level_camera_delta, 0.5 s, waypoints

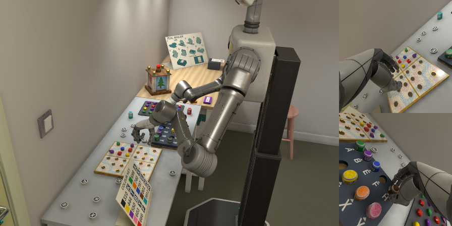R 12 943 1667, 0 100 0, -99 0 -16, 36, tips 14 23 134, 25 76 135, 7 75 135, -11 45 63. L -88 849 1288, 0 100 1, 93 1 -36, 37, tips 14 -24 134, 26 -78 135, 7 -78 135, -11 -44 71. Base. Camera 990, 2 47 88, 100 -4 0

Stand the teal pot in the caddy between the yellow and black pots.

R490475505500500500502t500500500i500501500m500502500r500499507 L500500500500499499500t500501500i500500500m500499500r500500500 B500500500
